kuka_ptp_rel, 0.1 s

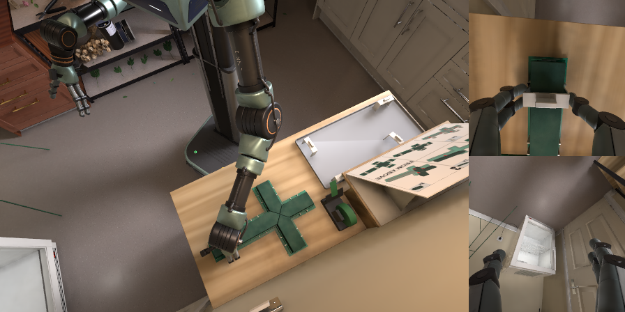R joints -27 17 133 8 -69 -86, 408 -273 246, 60 1 -80, -12 99 -8, 126, tips 0 -75 146, 12 74 147, -12 74 147. L joints 13 26 59 31 -71 47, 474 453 52, 9 -5 -99, -47 -88 0, 60, tips 0 38 145, 12 -39 147, -12 -39 146. Torso joints 917. Base. Camera 438 543 943, -26 -26 -93, -57 82 -7

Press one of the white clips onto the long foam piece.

R: PTP_REL {A1 0.29, A2 -0.53, A3 -0.12, A4 -0.21, A5 -0.28, A6 -0.45}
L: PTP_REL {A1 0.96, A2 -0.44, A3 -2.44, A4 -0.22, A5 1.25, A6 -0.93}
L: GRIP(45.1)
